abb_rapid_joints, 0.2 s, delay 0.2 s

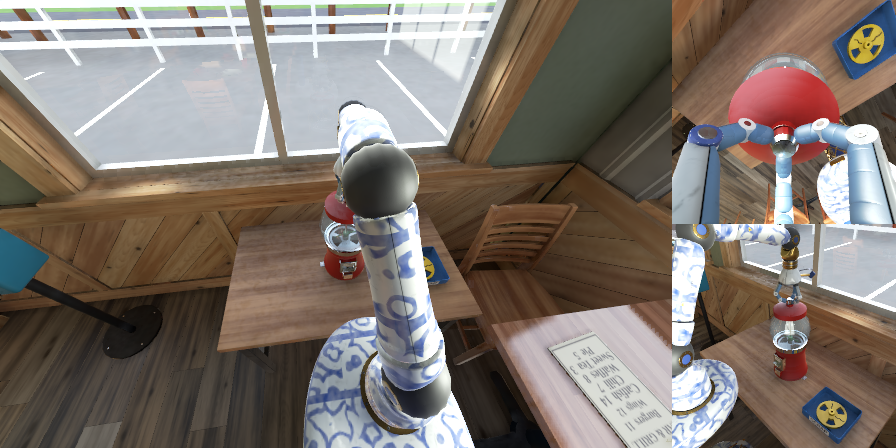R joints -25 28 -30 82 15 74 151, 557 37 398, 0 1 -100, -92 -39 0, 27, tips 0 -21 131, 18 10 132, -20 11 132. Torso joints 582. Base. Head -7 49. Camera 18 142 884, 66 -8 -75, -12 -99 0
MoveAbsJ [-24.6,28.0,-29.8,81.6,14.5,74.1,150.9], vmax, fine, tool0;
g_MoveTo 26.9;
Set_thumb [0.0,-20.9,131.4];
Set_index [18.2,10.4,132.0];
Set_middle [-19.6,11.0,132.3];
Set_torso [581.7];
Set_base [0.0,0.0,0.0];
Set_head [-7.0,48.6];

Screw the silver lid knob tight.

MoveAbsJ [-20.2,27.3,-23.4,80.9,11.4,74.2,121.6], vmax, fine, tool0;
g_MoveTo 33.2;
Set_thumb [0.0,-24.1,131.3];
Set_index [20.9,11.3,131.9];
Set_middle [-22.1,13.1,131.5];
